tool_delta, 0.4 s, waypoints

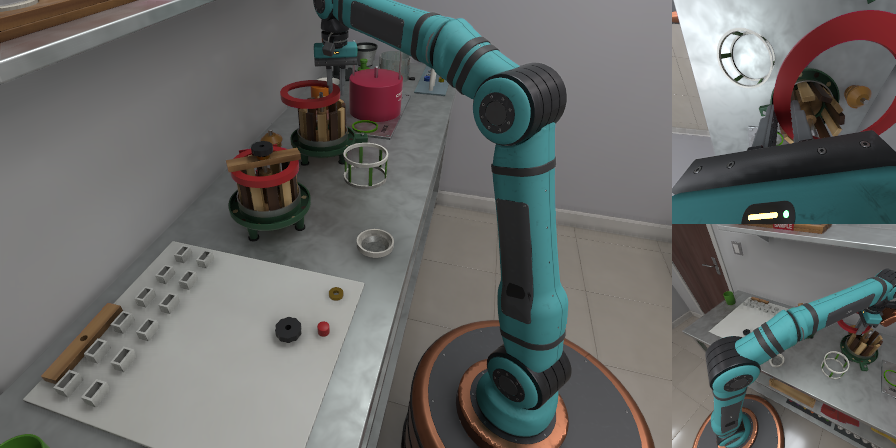R -9 432 1131, 0 100 0, -100 0 -4, 19. Base. Camera 1499, -1 62 78, 100 2 0

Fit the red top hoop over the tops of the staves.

R415474536499500502481 B500500500
